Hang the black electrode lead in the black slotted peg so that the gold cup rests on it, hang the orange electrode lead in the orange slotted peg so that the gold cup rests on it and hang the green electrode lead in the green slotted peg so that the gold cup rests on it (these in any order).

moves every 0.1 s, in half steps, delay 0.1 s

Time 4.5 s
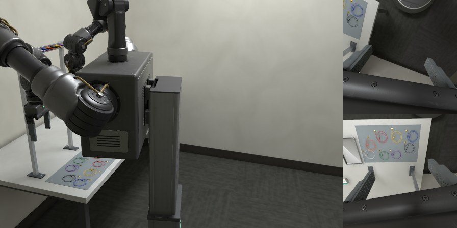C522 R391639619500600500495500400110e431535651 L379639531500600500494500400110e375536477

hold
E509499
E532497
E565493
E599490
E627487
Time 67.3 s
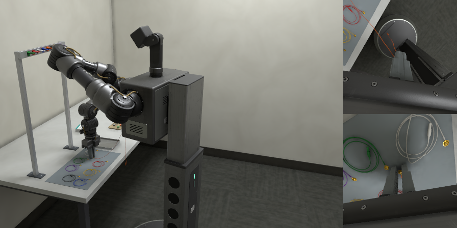C522 R391739662500600500544500590010e424642704 L444675640521597512597478513000e379580607

hold
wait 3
R500494500 L492494496
R500484500 L485488493
R501466502 L472480486501500502500
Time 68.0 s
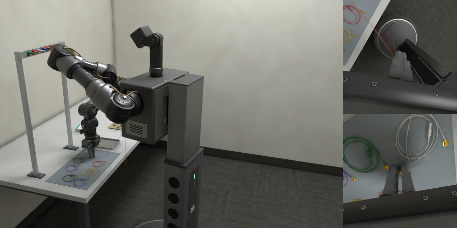C522 R391739662500600500544500590009e424641704 L443674640521597512597478513000e379580607

R499450504 L459474480501500504500
R499428509 L442470473504500505500e481470422
R498416513500498500500 L434468468505500509500e492450410
R497412516500496500500e499418522 L433472466505500509500e542396414
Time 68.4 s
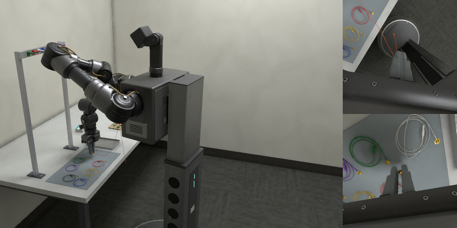C522 R391727664499600500544500590009e424632709 L434669636519597514597480513000e375573591

R496416518e501412516 L439476470505500509500e603348431
R496412520500496500500e504402511 L438474475506500511500e644338450
R498406526e510406516 L433470472508498510500e625382452
R495396529499496498500 L422466470508498512500e557442432
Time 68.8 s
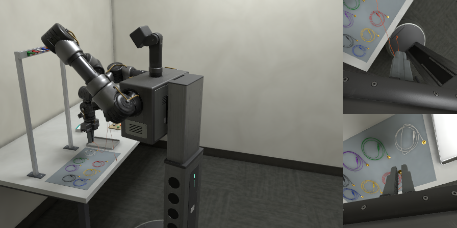C522 R390710667499600500541500591009e425614712 L421664630512598517598486512000e397546579

R490394527499496498500e521410518 L414468466510498511500e488494405
R486396522501496502500e524404509 L414472466508500510500e452526392
R486392520503496508500e530404508 L414474466508500510500e449538391
R489388518506494517500e534410512 L418470471506498513500e455544395
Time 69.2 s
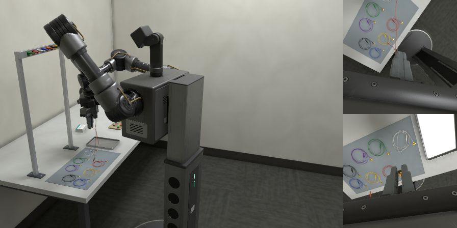C522 R388689673498600500539501592009e430595714 L405658624505597524599492512000e392548559

R490388514508492529500e539418516 L423468472506498513500e460548404
R487388511509490539500e546418518 L419468475506498511500e464552409
R484388503512490547500 L419470475505500509500e469554422
R482386498514490552500 L420470477e471552436
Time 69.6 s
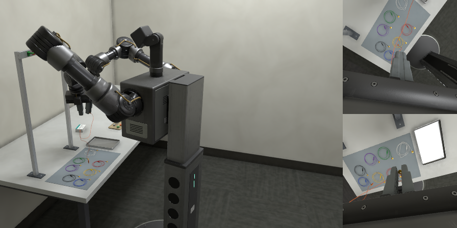C522 R386667675477597505533503594009e439579717 L389652619498596529599498512000e385558541

R482384491515490554500 L431472479e480540454
R482384489513488555500 L446476485e490524472
R481382488513488555500 L465484491
R482380485513490557500 L479490495
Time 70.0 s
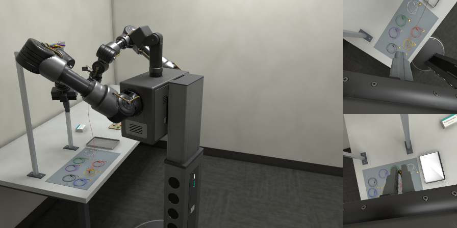C522 R383647674447584511526504596009e446568717 L377647615497595530599499512000e382564534

R482382479511490557500e546430463 L491496499
R481380470512490559500e548428454
R480380467512490559500e538442451
R479382465510490560500e525458449 L500500500
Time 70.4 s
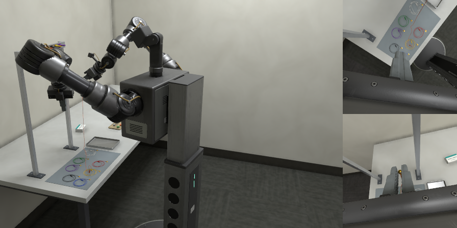C522 R379621669416552512516504599009e456553708 L374646615497596529599500512000e382564533

R478382461511490562500e529452431
R477384459510490558500e526456423
R477388453508492548500e521468431
R479394450506494536500
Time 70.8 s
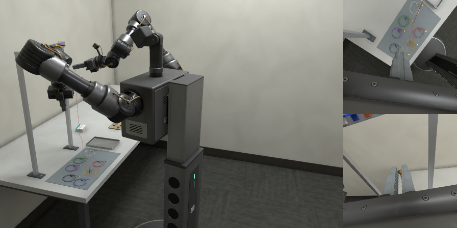C522 R374598661401514508508502600009e461544696 L374646615497596529599500512000e382564533

R479404452503498522500
R481418458502498512500
R483434464e504496494
R488450472e501500497
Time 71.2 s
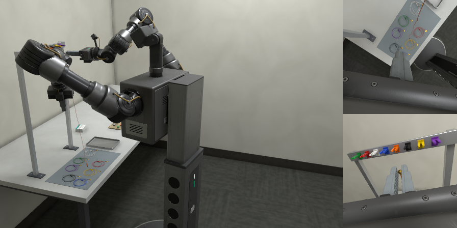C522 R370580652400500506506500600009e463542692 L374646615497596529599500512000e382564533

R492466482e501500496
R496480489e501500496 L500500500500500500530
R498492494498500501500
hold
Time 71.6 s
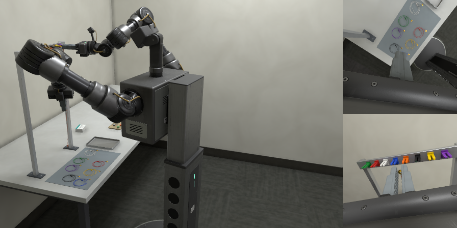C522 R368573648400500506506500600009e463542691 L374646615497596529599500512000e382564533

hold
hold
hold
hold
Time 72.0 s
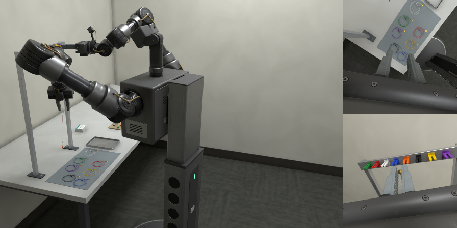C522 R368573648400500506506501600009e463542691 L374646615497596529599500512030e382564533

hold
hold
hold
hold
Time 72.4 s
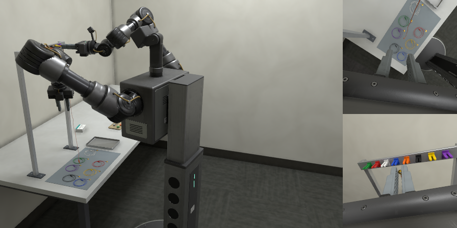C522 R368573648400500506506501600009e463542691 L374646615497596529599500512030e382564533

hold
hold
hold
hold
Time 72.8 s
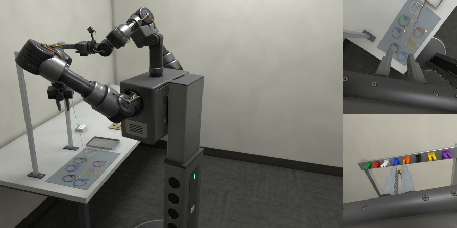C522 R368573648400500506506501600009e463542691 L374646615497596529599500512030e382564533

hold
hold
hold
hold
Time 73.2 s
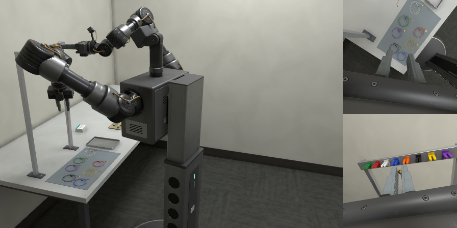C522 R368573648400500506506501600009e463542691 L374646615497596529599500512030e382564533

hold
hold
hold
hold
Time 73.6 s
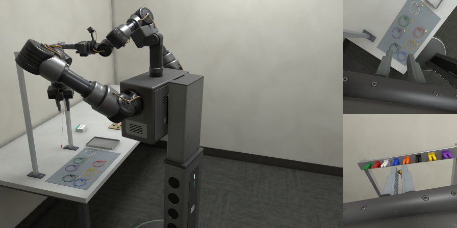C522 R368573648400500506506501600009e463542691 L374646615497596529599500512030e382564533

hold
hold
hold
hold
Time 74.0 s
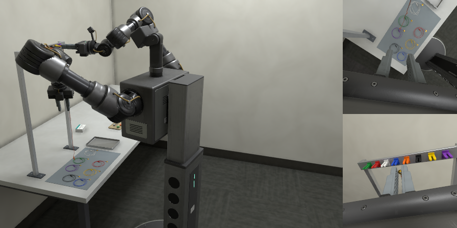C522 R368573648400500506506501600009e463542691 L374646615497596529599500512030e382564533

hold
hold
hold
hold
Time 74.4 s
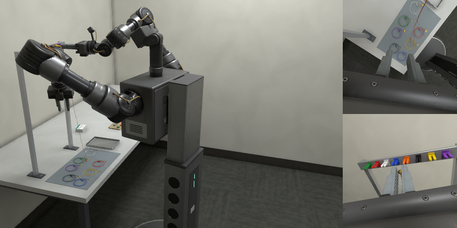C522 R368573648400500506506501600009e463542691 L374646615497596529599500512030e382564533

hold
hold
hold
hold
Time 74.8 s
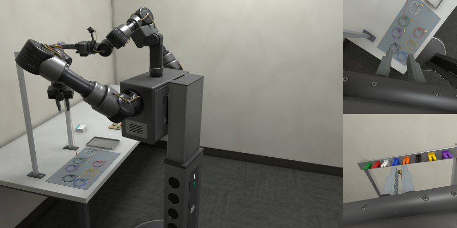C522 R368573648400500506506501600009e463542691 L374646615497596529599500512030e382564533

hold
hold
hold
hold
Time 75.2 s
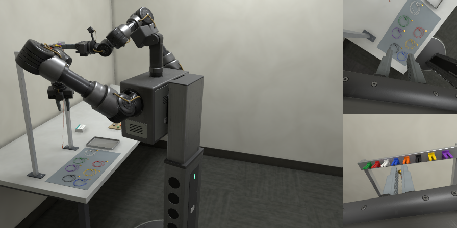C522 R368573648400500506506501600009e463542691 L374646615497596529599500512030e382564533

hold
hold
hold
hold
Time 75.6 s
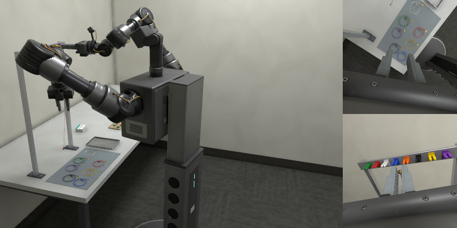C522 R368573648400500506506501600009e463542691 L374646615497596529599500512030e382564533

hold
hold
hold
hold
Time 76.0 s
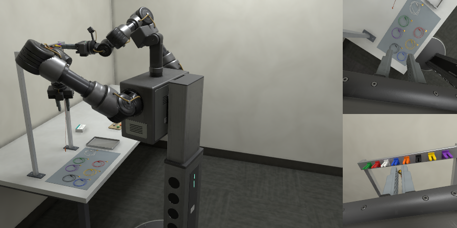C522 R368573648400500506506501600009e463542691 L374646615497596529599500512030e382564533

hold
hold
hold
hold
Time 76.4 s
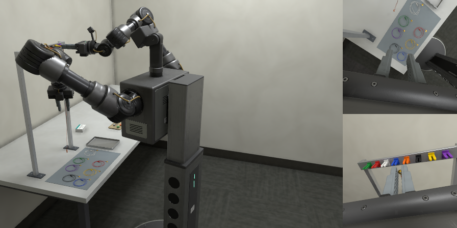C522 R368573648400500506506501600009e463542691 L374646615497596529599500512030e382564533

hold
hold
hold
hold
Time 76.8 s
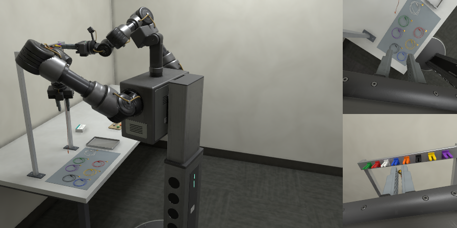C522 R368573648400500506506501600009e463542691 L374646615497596529599500512030e382564533

hold
hold
hold
hold
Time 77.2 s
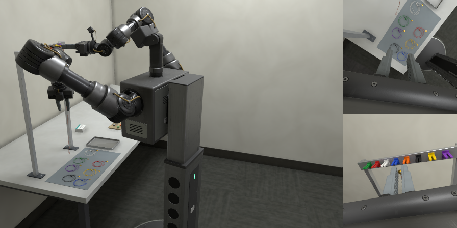C522 R368573648400500506506501600009e463542691 L374646615497596529599500512030e382564533

hold
hold
hold
hold
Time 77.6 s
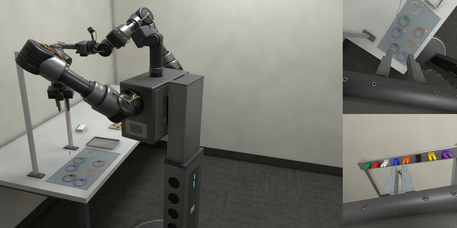C522 R368573648400500506506501600009e463542691 L374646615497596529599500512030e382564533

hold
hold
hold
hold
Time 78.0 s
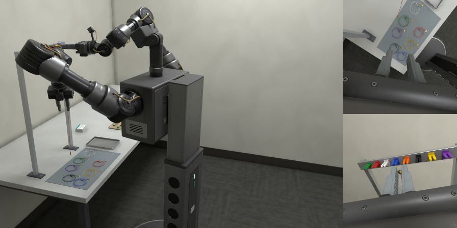C522 R368573648400500506506501600009e463542691 L374646615497596529599500512030e382564533

hold
hold
hold
hold
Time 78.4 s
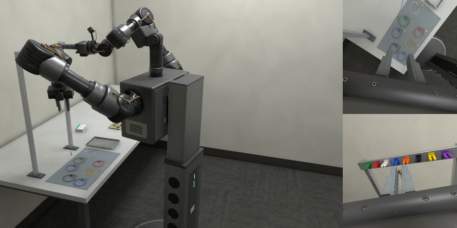C522 R368573648400500506506501600009e463542691 L374646615497596529599500512030e382564533

hold
hold
hold
hold
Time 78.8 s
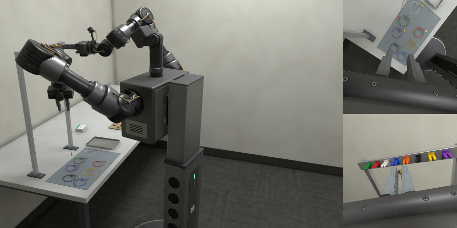C522 R368573648400500506506501600009e463542691 L374646615497596529599500512030e382564533

hold
hold
hold
hold
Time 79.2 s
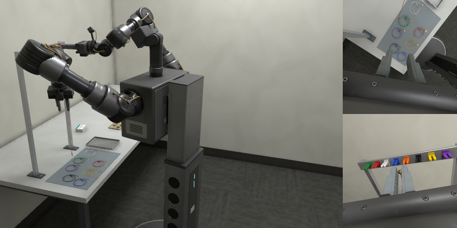C522 R368573648400500506506501600009e463542691 L374646615497596529599500512030e382564533

hold
hold
hold
hold
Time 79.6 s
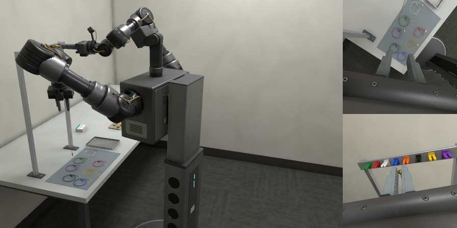C522 R368573648400500506506501600009e463542691 L374646615497596529599500512030e382564533

hold
hold
hold
hold
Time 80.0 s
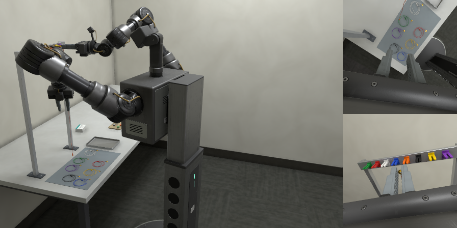C522 R368573648400500506506501600009e463542691 L374646615497596529599500512030e382564533

hold
hold
hold
hold
